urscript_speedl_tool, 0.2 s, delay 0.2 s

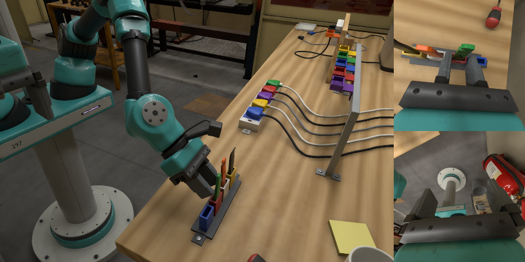R -256 203 290, 0 100 0, -61 0 -80, 94. L 31 421 383, 65 68 -35, -46 -1 -89, 28. Camera 498, 1 59 81, 100 -1 0

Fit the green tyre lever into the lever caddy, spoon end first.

speedl(in_tool([0.000, 0.000, 0.000, 0.00, 0.00, 0.00]), a=5) # right
rq_move(0) # right
speedl(in_tool([0.011, 0.000, -0.172, 0.00, 0.00, 0.00]), a=5) # left
rq_move(178) # left
